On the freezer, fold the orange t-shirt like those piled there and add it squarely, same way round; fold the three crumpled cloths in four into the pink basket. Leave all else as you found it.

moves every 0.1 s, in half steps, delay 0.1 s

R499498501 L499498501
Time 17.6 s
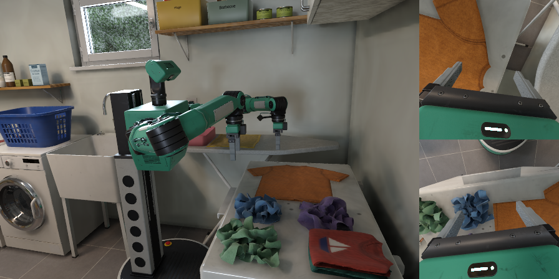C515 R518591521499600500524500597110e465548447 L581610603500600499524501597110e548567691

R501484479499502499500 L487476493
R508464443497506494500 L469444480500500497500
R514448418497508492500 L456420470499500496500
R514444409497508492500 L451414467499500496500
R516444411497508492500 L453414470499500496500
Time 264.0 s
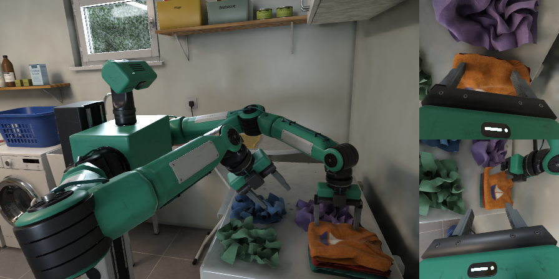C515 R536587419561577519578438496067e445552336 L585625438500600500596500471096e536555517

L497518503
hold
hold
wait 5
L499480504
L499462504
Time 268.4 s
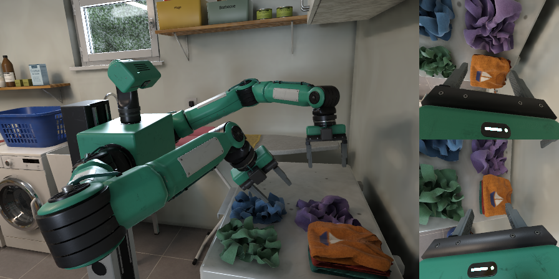C515 R539587429561577519578438496067e449552344 L587585463501598480596493472087e539533555

B507560499
B507565500
B508567500
B508567500
B507565500
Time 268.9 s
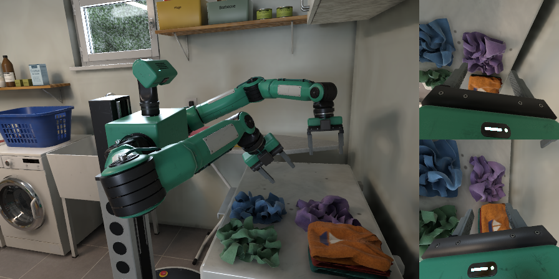C515 R551587460562577519578438496067e459552374 L598585495501598480596493472087e550533584

B506560500
B506552500
B505543500
L496498496500500500500 B504533500
L497500497 B503521500
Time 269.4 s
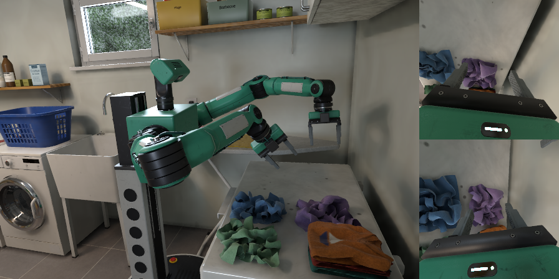C515 R561587487561577519578438496067e469552402 L608585521501598479596493472087e560533612

hold
hold
hold
L496496499
hold
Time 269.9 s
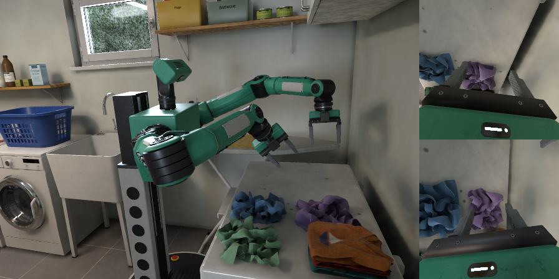C515 R562587489562577519578438495067e471552406 L609585523501598480596493472087e562534617

hold
hold
hold
hold
R499506507496488504496 L473508507494502503495
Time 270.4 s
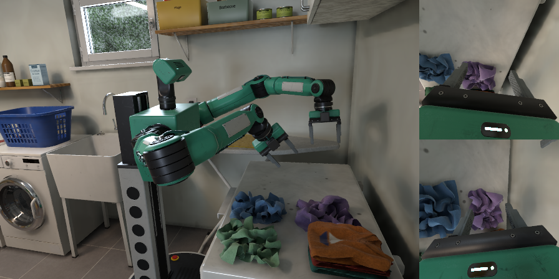C515 R562587489561577519578438496067e471552407 L609585524501598479596493472087e562533617

R499514510490476510493 L450518513490504504490
R500520511486470511500 L439522516487504507500
R500520511486468511497 L439522513487504507494e503512548
R499520510487470513500 L439522510487504507500e500512548
R499518510489470511497 L438522511487504507495e500514545
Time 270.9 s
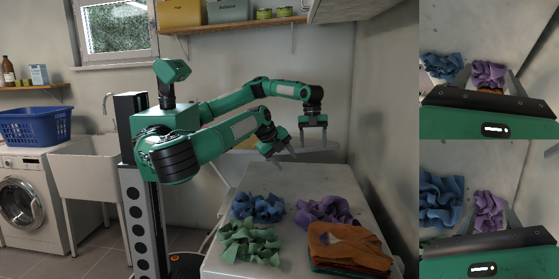C515 R562592491550583524582446519057e474552408 L596590526496596471595495470071e563536628

R499518510487470510500 L439522513487504507500
R499518510486470511497 L441522514487504507494
R499518510487470513500 L439522513487504507500
R497520508487470513497 L439522513487504507495
R499518507489470511500 L441520511487504507500e499520535
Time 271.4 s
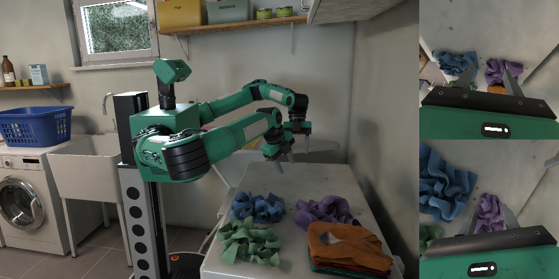C515 R562597493533591526578458547048e481553410 L581596529489591460594497467055e563540640

R497518508487470510496 L439522513487504507494e497518534
R499518507486470511500 L438522511487504507500
R497520508486470511500 L438524511487504507497
R497528514487472513500 L434532504487504507500
R496536521489472511496e542500525 L424542497486504506496e501530516
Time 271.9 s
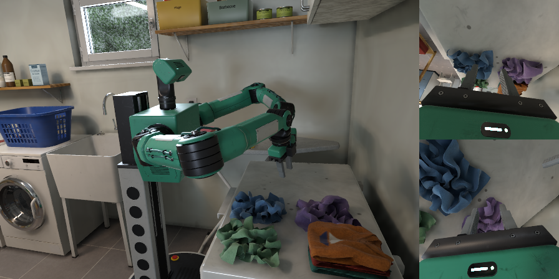C515 R562602495517596522565472571044e489553414 L565603532483585451593498464046e562545650

R496540527489472511500 L419548493484504507500e503530511
R496538527487472510500 L419548493486506508496
R496540527487472510500 L419548493486506508500
R497540525489472511496 L422550493486504506496
R496538524489472511500 L419548493486504506500e507534493
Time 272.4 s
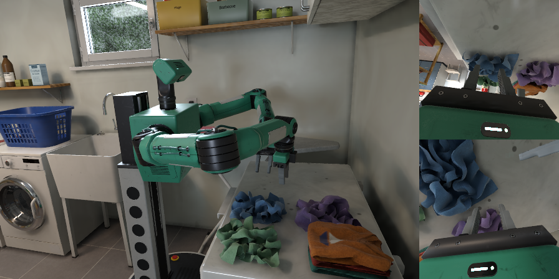C515 R561613501502599514547487587036e500553422 L545616530475577441592499460034e563553653

R494538525489472511500 L419548493486504508496e508532492
R496538524487472510500 L419548493486504508500e510534490
R497536523489474508500 L426546494487504507500e508534480
R497522514494482506500 L452528497492504503500
R497506506499494501497 L480508497496502501500
